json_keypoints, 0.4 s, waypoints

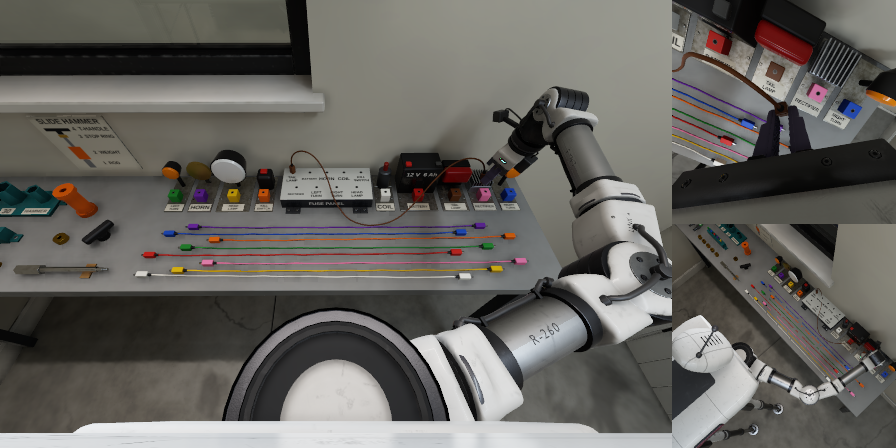R 754 -399 931, 15 10 -98, 63 -78 1, 13. Base. Head 0 55. Camera 242 0 1450, 57 0 -82, 0 -100 0
{"arm": {"points": [735.7, -411.8, 1049.3, 743.6, -386.5, 931.2, 764.1, -411.9, 931.6]}, "base": [0.0, 0.0, 0.000], "head": [0.000, 0.959]}

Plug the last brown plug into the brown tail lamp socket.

{"arm": {"points": [712.2, -393.4, 1018.6, 764.8, -362.6, 914.8, 772.3, -381.1, 915.0]}, "base": [0.0, -0.2, 0.000], "head": [-0.002, 0.959]}
